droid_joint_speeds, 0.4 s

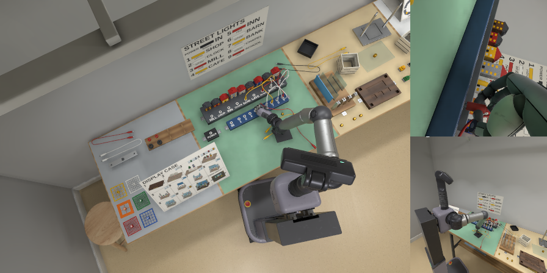R joints 92 14 27 92 -28 59 -83, 575 -26 41, 83 -17 -53, 34 91 25, 0, tips 8 30 89, 16 46 92, 6 38 53, -8 36 47. Torso joints 824. Base. Camera -15 272 1687, 28 3 -96, -20 -98 -9

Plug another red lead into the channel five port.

[-0.04, 0.01, 0.00, -0.05, -0.08, 0.00, 0.07, 0.99, 0.000, 0.000, 0.000, 0.000, 0.000, 0.000, 0.000, 0.000, 0.000, 0.000, 0.000, 0.000, 0.000, 0.000, 0.000, 0.000]
